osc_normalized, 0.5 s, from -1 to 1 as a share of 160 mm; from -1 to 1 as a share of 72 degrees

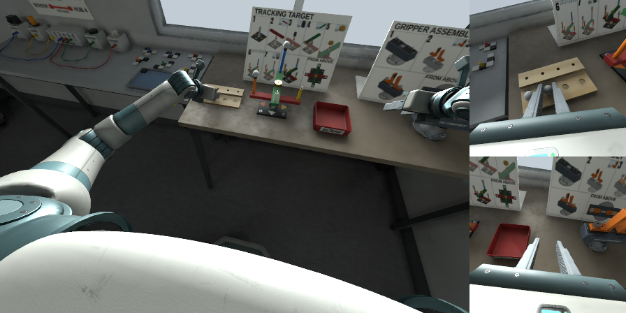R 686 -402 158, 71 -4 -71, -6 -100 0, 44. L 767 267 33, 73 -13 -67, -18 -98 0, 23. Base. Camera 123 16 567, 53 13 -84, 23 -97 0

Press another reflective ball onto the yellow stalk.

[0.000, 0.000, 0.000, 0.000, 0.000, 0.000, 0.31, -0.088, -0.223, 0.330, 0.001, 0.001, -0.026, 1.00, 0.000, 0.000, 0.000]
